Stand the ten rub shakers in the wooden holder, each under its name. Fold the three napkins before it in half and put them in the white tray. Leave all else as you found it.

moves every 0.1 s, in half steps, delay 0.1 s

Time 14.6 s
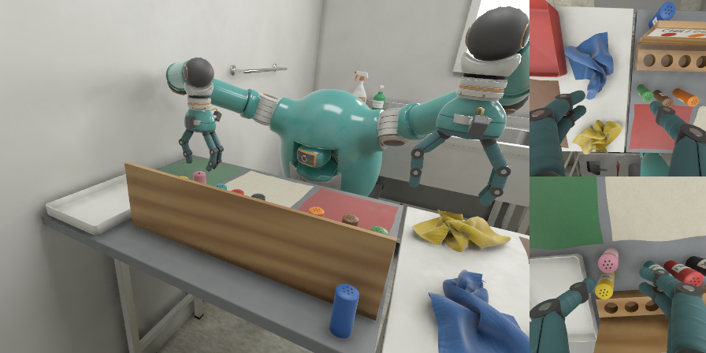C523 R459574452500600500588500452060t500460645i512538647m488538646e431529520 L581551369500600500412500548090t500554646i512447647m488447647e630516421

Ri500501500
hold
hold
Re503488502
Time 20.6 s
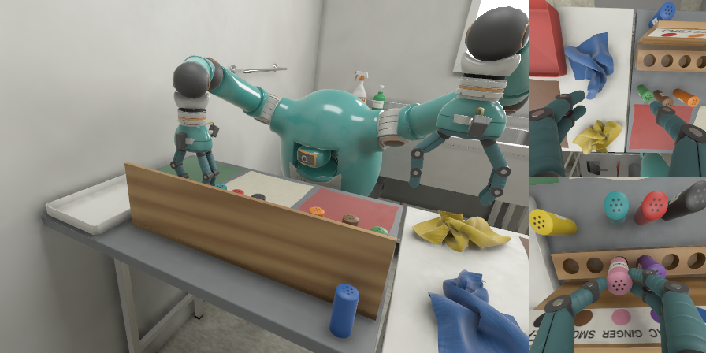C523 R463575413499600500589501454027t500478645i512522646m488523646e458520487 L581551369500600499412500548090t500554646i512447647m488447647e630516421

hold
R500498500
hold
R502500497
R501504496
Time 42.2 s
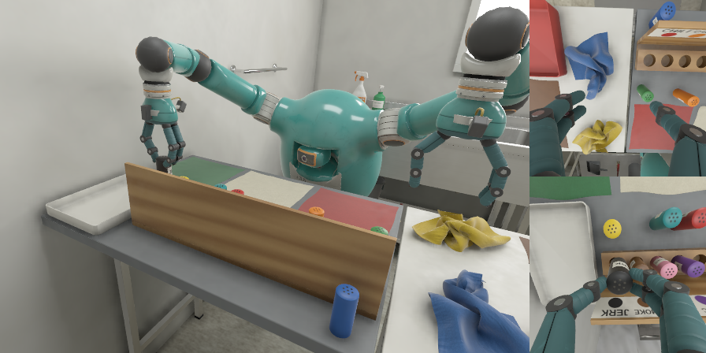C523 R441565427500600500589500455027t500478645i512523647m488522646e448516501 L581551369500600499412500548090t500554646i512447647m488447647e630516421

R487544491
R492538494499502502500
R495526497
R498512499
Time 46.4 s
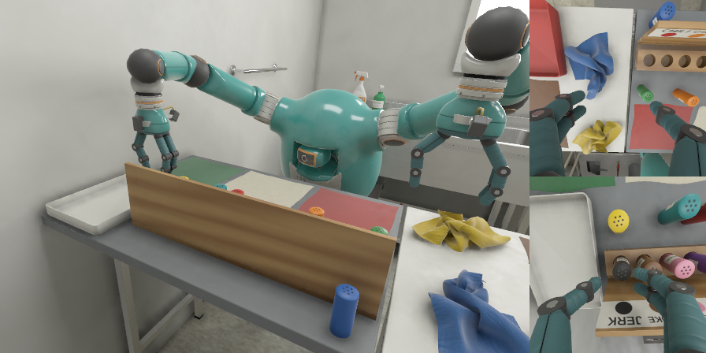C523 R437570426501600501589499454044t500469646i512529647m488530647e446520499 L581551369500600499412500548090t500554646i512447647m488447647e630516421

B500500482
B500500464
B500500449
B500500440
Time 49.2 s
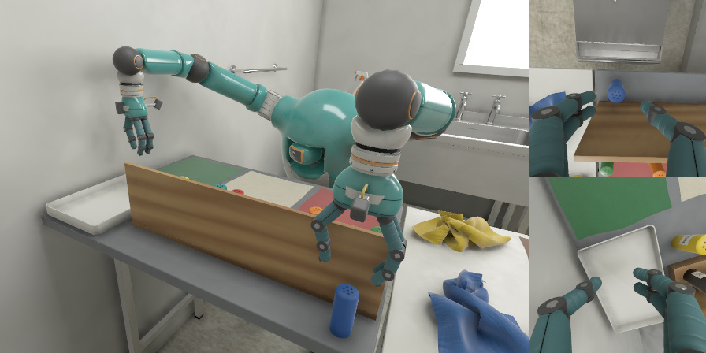C523 R412570465501600500573499432044t500469646i512529647m488530647e440520533 L536574343498600497411500546060t500539646i512463647m488463647e581528404

Li500498500m500498500
L500500500
hold
Lt500499500i500501500m500501500
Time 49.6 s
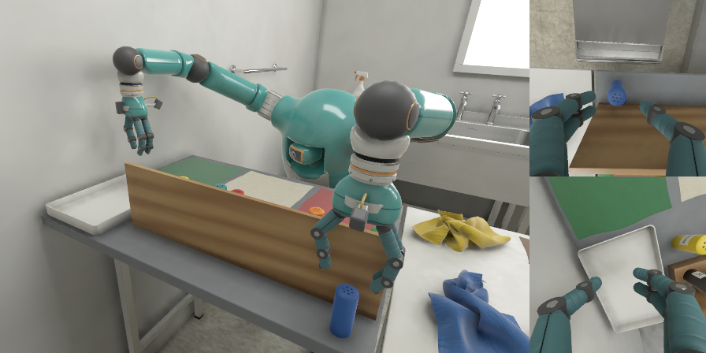C523 R412570465501600500573499432044t500469646i512529647m488530647e440520533 L536576343498600497411500546061t500540646i512462647m488462647e582529404

L500508500
L499518502501500498500t500497500i500503500m500503500
L500526503t500496500
L499530502501500498500t500497500i500503500m500503500
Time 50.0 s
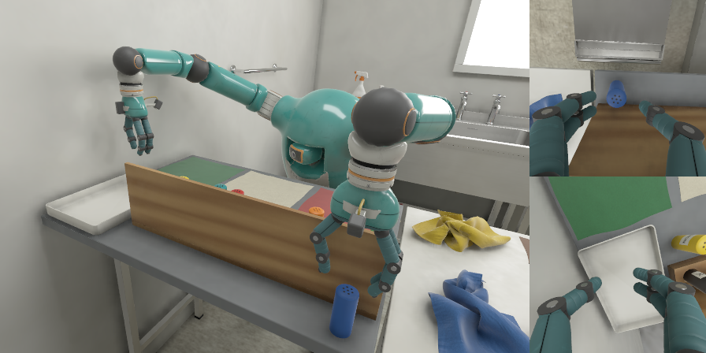C523 R412570465501600500573499432044t500469646i512529647m488530647e440520533 L536578343499600497411500546058t500538646i512463647m488463647e582530403

L500530500t500496500i500503500m500503500
L499530502t500498500
L500524500t500495499i500503499m500503499
L500518500t500500499i500501500m500501500
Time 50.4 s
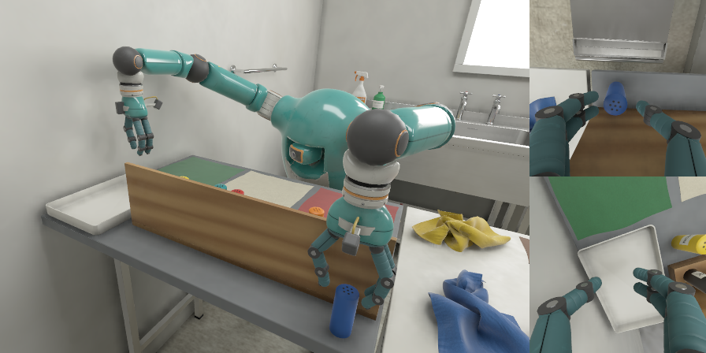C523 R412570465501600500573499432044t500469646i512529647m488530647e440520533 L536585344499600498411501546052t500535646i512466647m488466647e584532402

L500508500t500501500
hold
hold
Lt500492500i500508500m500508500
Lt500488500i500512500m500512500
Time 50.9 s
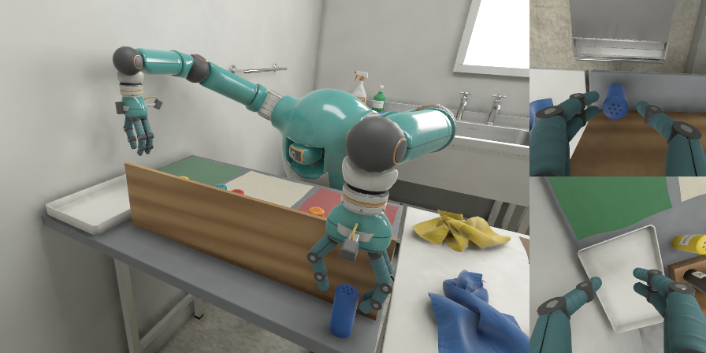C523 R412570465501600500573499432044t500469646i512529647m488530647e440520533 L536586344499600498411500546051t500535645i512467647m488467647e584533402

Lt500488500i500512500m500512500
Lt500499500i500501500m500501500
Lt500495499i500504499m500504499
Lt500491497i500506498m500507498
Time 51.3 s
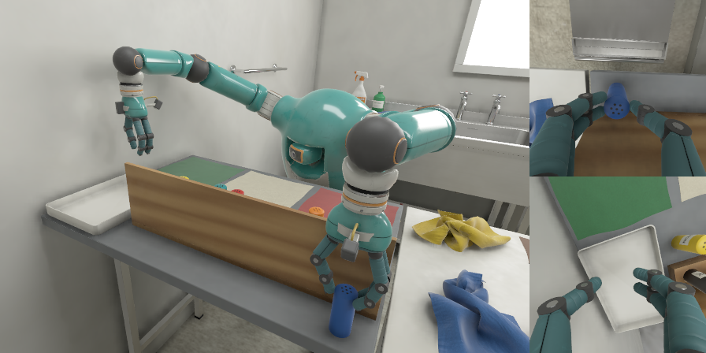C523 R412570465501600500573499432044t500469646i512529647m488530647e440520533 L536586344499600498411500546032t500525646i512476647m488475647e584533402

Lt500487496i500510497m500510497
Li500508498m500510497
Lt500492498i500505499m500509498
hold
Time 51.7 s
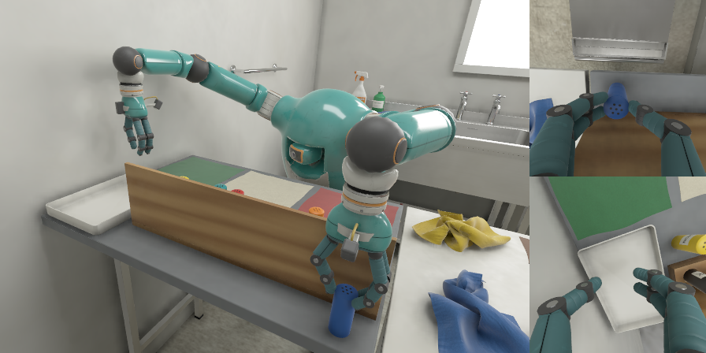C523 R412570465501600500573499432044t500469646i512529647m488530647e440520533 L536586344499600498411500546027t500522645i512479646m488477646e584533402

Lm500508498
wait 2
L500484500500498500500
L500464500499496502500
L498438499495494504500e497466510
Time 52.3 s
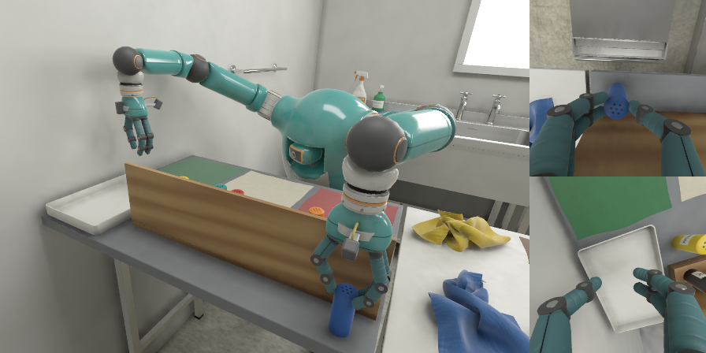C523 R412570465501600500573499432044t500469646i512529647m488530647e440520533 L536585344499600498411500546027t500523645i512479646m488477647e584533402

L500422497492492504500t500491497i500506498e496460512
L498414499492492504500t500490496i500507498m500510497
L499416502493490503500t500489496i500508498m500511497
L499420504493486503500t500488496
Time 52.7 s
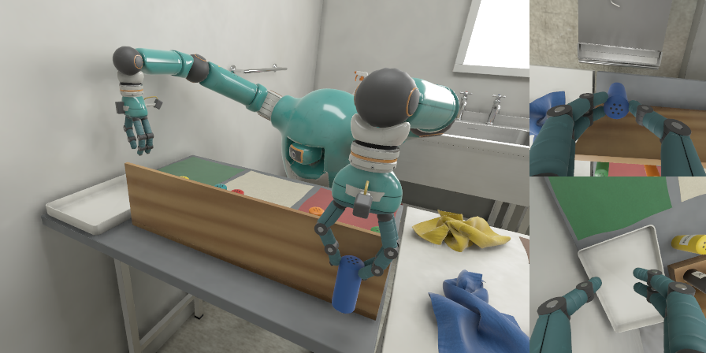C523 R412570465501600500573499432044t500469646i512529647m488530647e440520533 L535570343497600493409500541027t500522645i512479646m488477647e583525405

L500422507492482504500
L503424510490474503500
L504428512489470502500
L504442515492468501500
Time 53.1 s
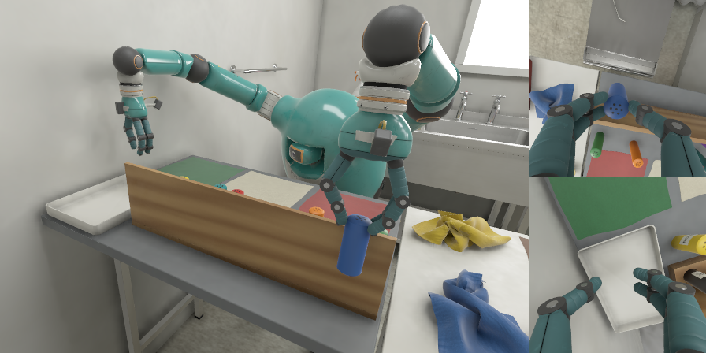C523 R412570465501600500573499432044t500469646i512529647m488530647e440520533 L535552344496599486404500528027t500522645i512479646m488477647e582518408

L504456518494468501500
L506474526500468500500
L507488535503468500500
L508494545507468500500
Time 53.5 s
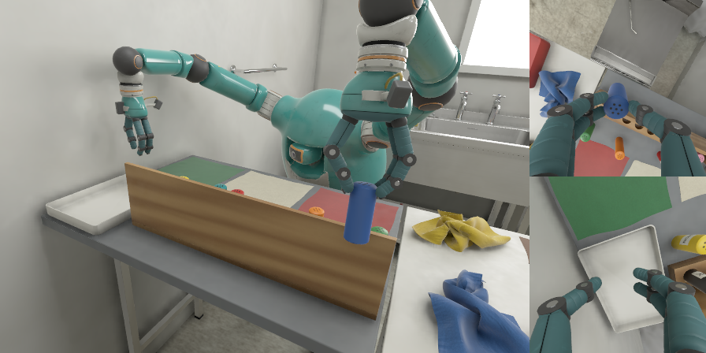C523 R412570465501600500573499432044t500469646i512529647m488530647e440520533 L536542348499598481400500504027t500522645i512479646m488477647e584513410

L507494552509468501500
L507496556510468503500
L505496558510466503500
L500496552510466503500
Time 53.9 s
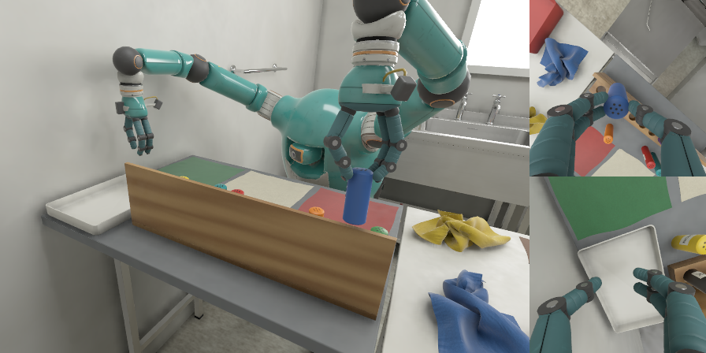C523 R412570465501600500573499432044t500469646i512529647m488530647e440520533 L538541359502599486402499479027t500522645i512479646m488477647e591512411

L496498544509466501500e510490507
L490500535506468502500
L486500530506468502500
L483502527505466503500
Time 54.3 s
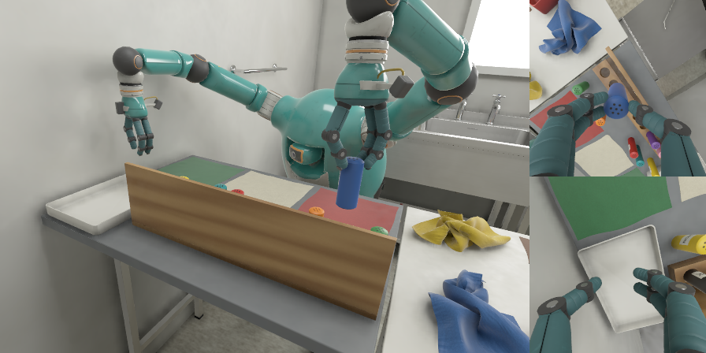C523 R412570465501600500573499432044t500469646i512529647m488530647e440520533 L537541369503600493410500455027t500522645i512479646m488477647e594510412

L481502526503466502500
L481502526503468502500
L480504528503468502500
L479506527502468501500
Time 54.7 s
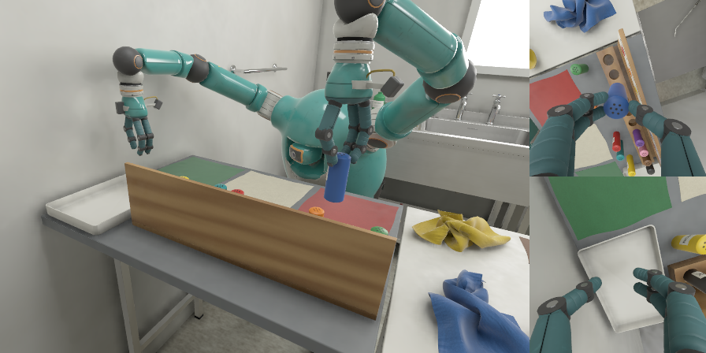C523 R412570465501600500573499432044t500469646i512529647m488530647e440520533 L534541375503600496424500435027t500522645i512479646m488477647e593509412

L476506527502466501500
L476506527503466502500
L474506526503468502500
L474506526500468503500
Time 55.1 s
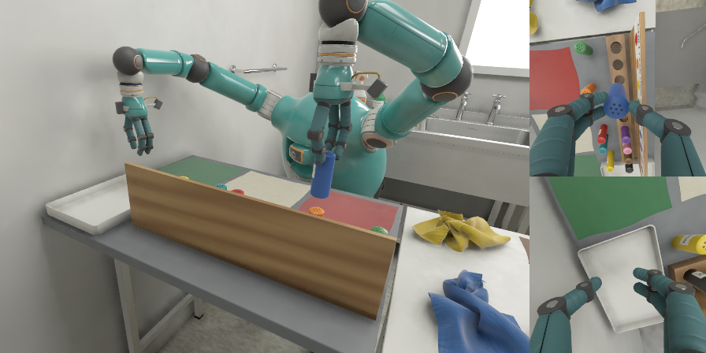C523 R412570465501600500573499432044t500469646i512529647m488530647e440520533 L529542381502600498443500418027t500522645i512479646m488477647e591509412

L474508526500466503500
L473508525502466501500e490490507
L473508525502468501500
L471508524500468503500
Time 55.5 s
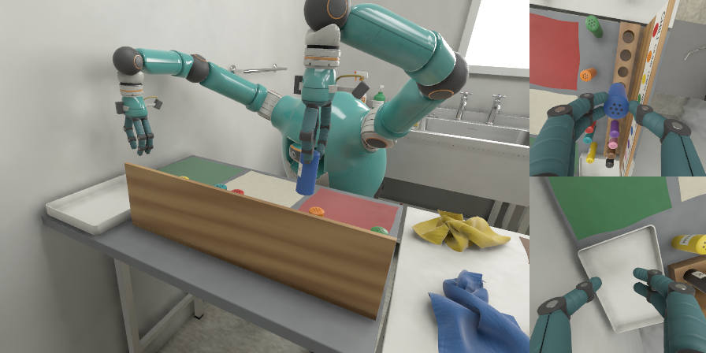C523 R412570465501600500573499432044t500469646i512529647m488530647e440520533 L523544387502600499466500406027t500522645i512479646m488477647e589508413

L472510522500466503500
L472510522502466501500
L472510522502468501500
L471512521499468502500
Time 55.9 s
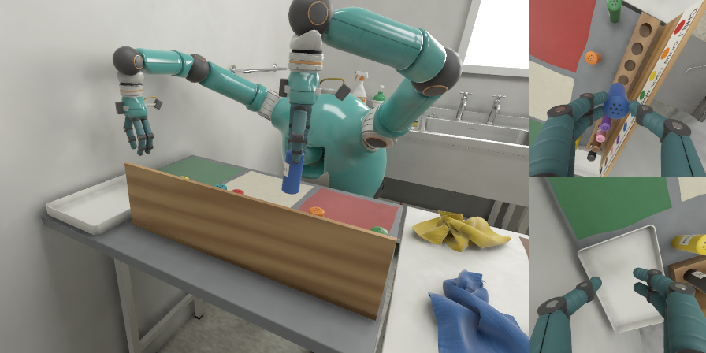C523 R412570465501600500573499432044t500469646i512529647m488530647e440520533 L517546392500600500490500400027t500522645i512479646m488477647e586506414

L472512519499468502500
L473510517502468501500
L471512516502468501500
L470514515500466500500
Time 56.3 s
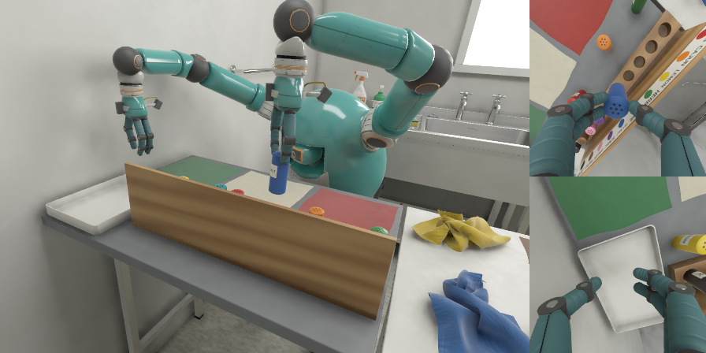C523 R412570465501600500573499432044t500469646i512529647m488530647e440520533 L510549396500600500515500401027t500522645i512479646m488477647e582506415

L469516512500466500500
L466518510501466498500e467496511
L464520509501464498500e464496513
L463522508500464500500
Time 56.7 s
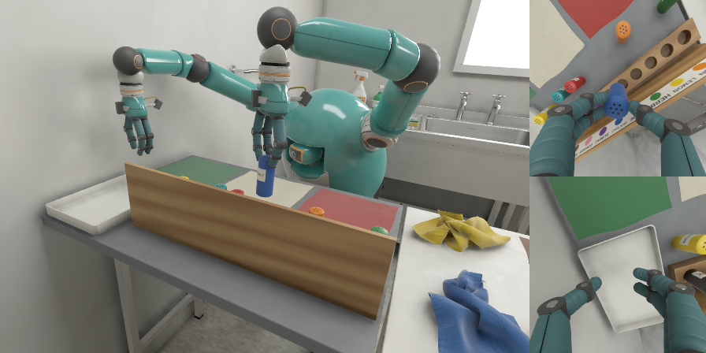C523 R412570465501600500573499432044t500469646i512529647m488530647e440520533 L503553399500600500539500408027t500522645i512479646m488477647e575505417

L464524506500466500500
L466528503501468498500
L469530502501468498500
L473530500500470500500
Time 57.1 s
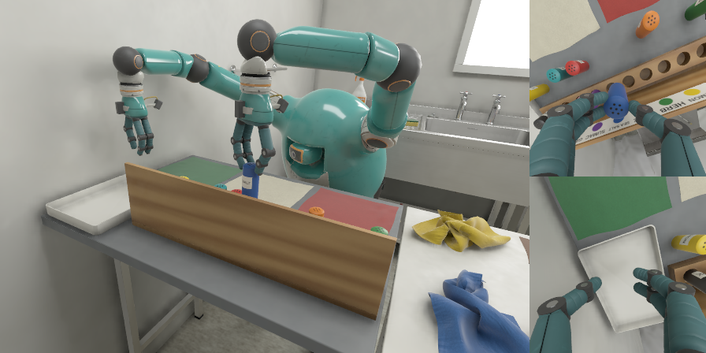C523 R412570465501600500573499432044t500469646i512529647m488530647e440520533 L496558400502600501562499422027t500522645i512479646m488477647e567506419

L478530499502472501500
L484536498502474501500
L488542496499476502500
L490546497500478500500
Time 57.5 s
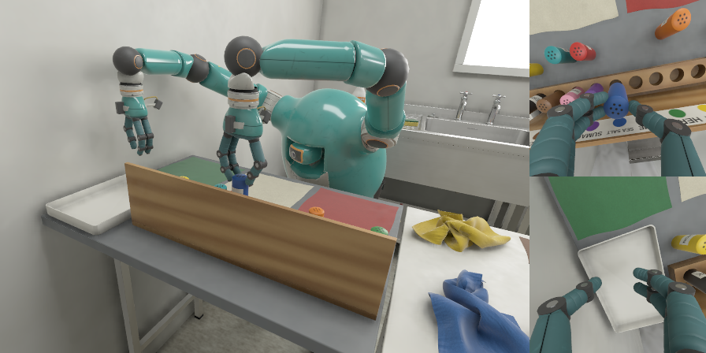C523 R412570465501600500573499432044t500469646i512529647m488530647e440520533 L491565400501600502578500437027t500522645i512479646m488477647e562509419

L491544499500480500500
L494538498500484500500t500491498i500507498m500510497
L496526499500490500500t500493498i500505498m500509497
L497512500
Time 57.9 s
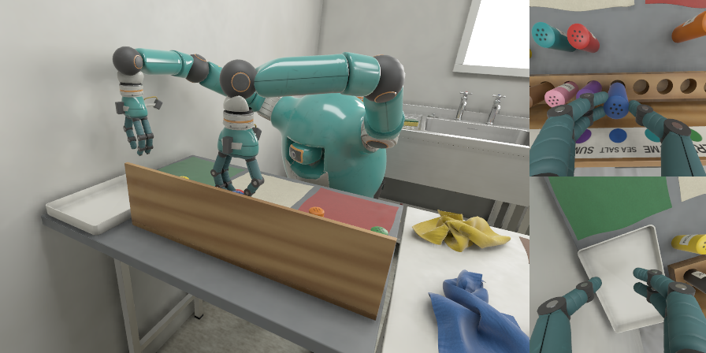C523 R412570465501600500573499432044t500469646i512529647m488530647e440520533 L489575400501600502586500449027t500522645i512479646m488477647e561512418

L498504499500498500500m500508498
Li500505499
L500500500
hold
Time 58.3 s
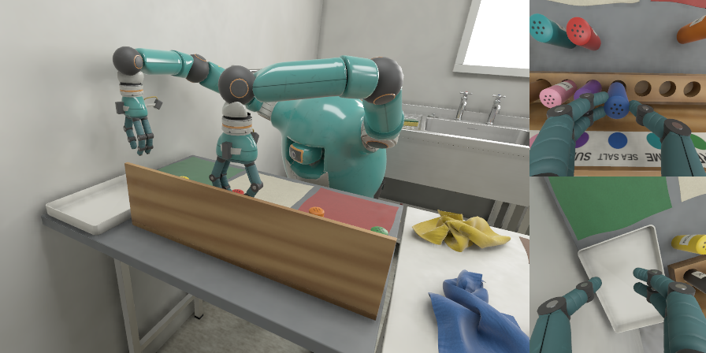C523 R412570465501600500573499432044t500469646i512529647m488530647e440520533 L488577400501600502587500452027t500523645i512479646m488477646e560513417

L503502500
L505506496
L505510496
L503512500
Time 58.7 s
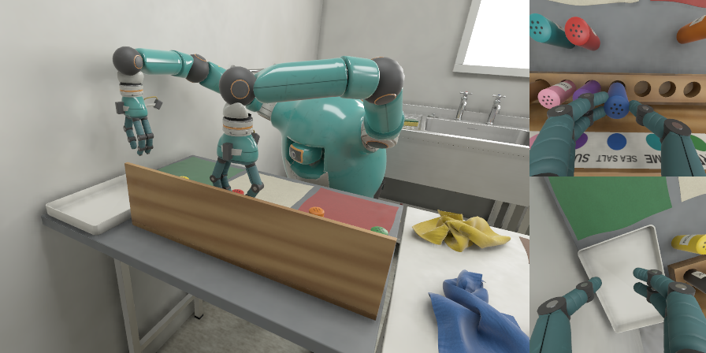C523 R412570465501600500573499432044t500469646i512529647m488530647e440520533 L489577399501600502587500451027t500523645i512479646m488477646e561513417

L500518500
L500522500
L500522500
L500518500
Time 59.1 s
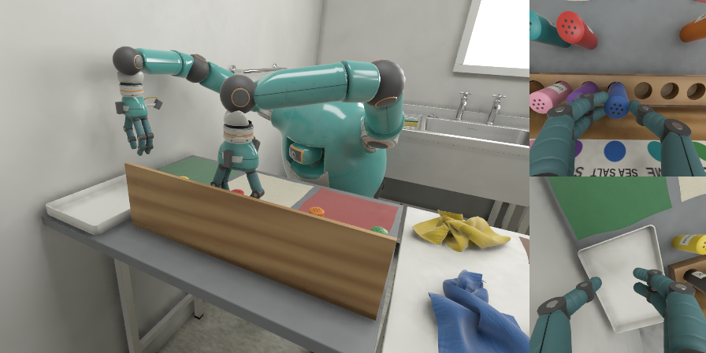C523 R412570465501600500573499432044t500469646i512529647m488530647e440520533 L489581399501600502587500451027t500523645i512479646m488477646e561514416

L500510500t500491497
Lt500490497i500506498m500510497
Lt500489497i500507498m500511497
Lt500488496i500508497
L500502500t500491497i500506498m500508497
Lt500497499i500502499m500503499
Lt500501500i500499500m500499500
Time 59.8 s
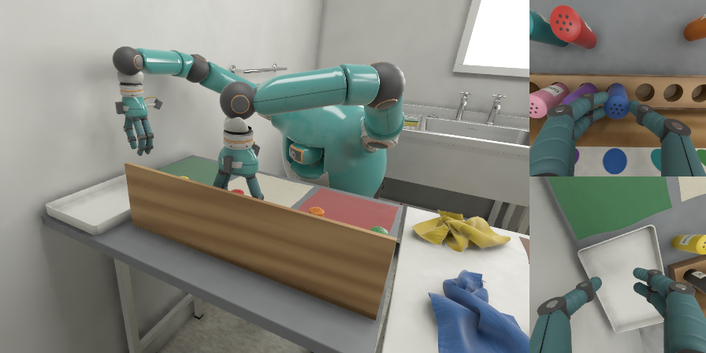C523 R412570465501600500573499432044t500469646i512529647m488530647e440520533 L489584399501600502587500451028t500523645i512479646m488477646e561515416

Lt500502500i500498500m500498500
Lt500503500i500497500m500497500
Lt500504500i500496500m500497500
Lt500503500m500497500
Li500497500m500499500
hold
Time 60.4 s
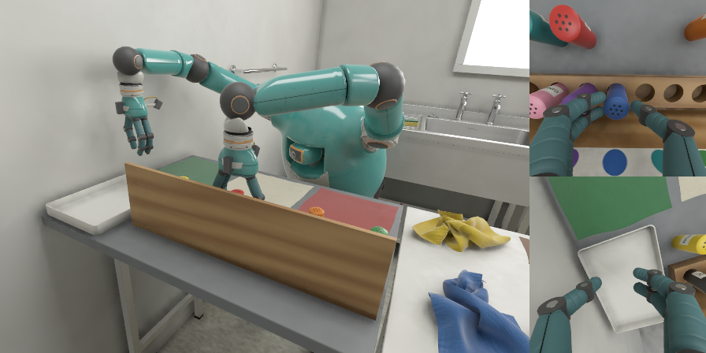C523 R412570465501600500573499432044t500469646i512529647m488530647e440520533 L489584399501600502587500451036t500527645i512475646m488473646e561515416

hold
L500488500
L500474500t500501500i500499500m500499500
L502466501t500502500
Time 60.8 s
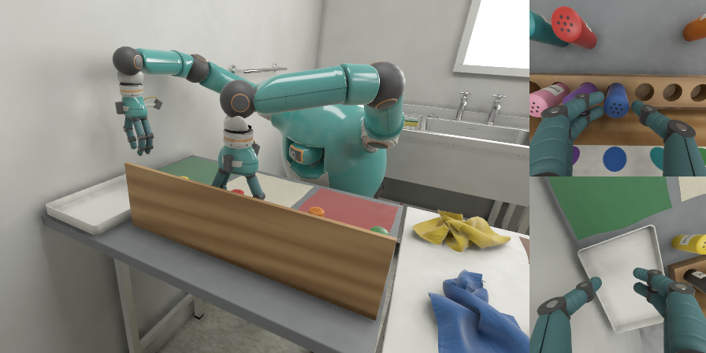C523 R412570465501600500573499432044t500469646i512529647m488530647e440520533 L489582399501600502587500451037t500528645i512473646m488473646e561515416

L499464504t500503500i500497501m500497500
L495468514500506500500
L490478527500512500500t500504500i500495500m500496500
L483484544499520502500
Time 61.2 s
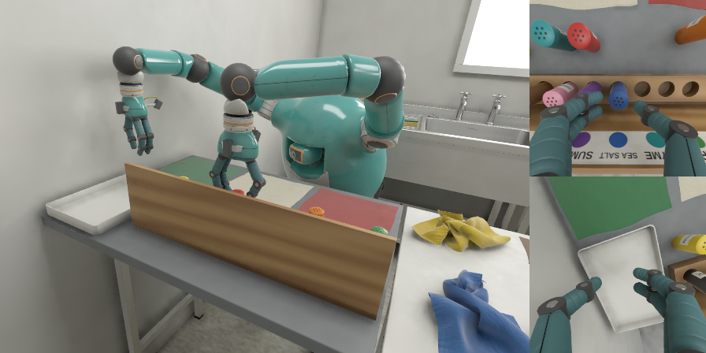C523 R412570465501600500573499432044t500469646i512529647m488530647e440520533 L488575401501600502586500449043t500531645i512471647m488470646e561512417

L478486555497528500500t500504500i500496500m500496500e486482520
L475488559497532500500i500497500e482484522
L475492556499530502500t500503500i500497500m500496500e483490517
L478498551502530501500
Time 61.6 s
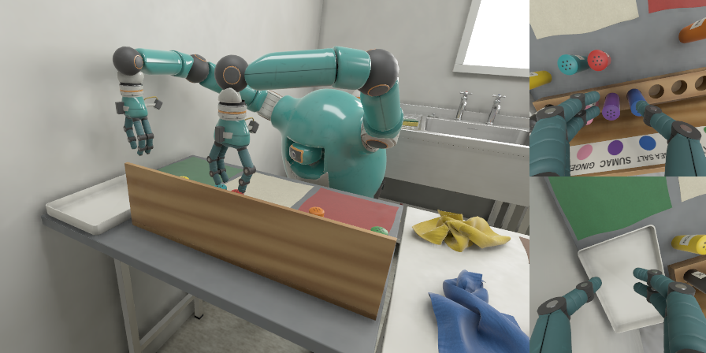C523 R412570465501600500573499432044t500469646i512529647m488530647e440520533 L484572413501600500574499432050t500534645i512467646m488467646e558509421

L481504548500532500500t500503500i500497500m500497500
L482508546500536500500
L484508547500538500500t500503500i500497500m500497500
L484510547500536500500m500498500
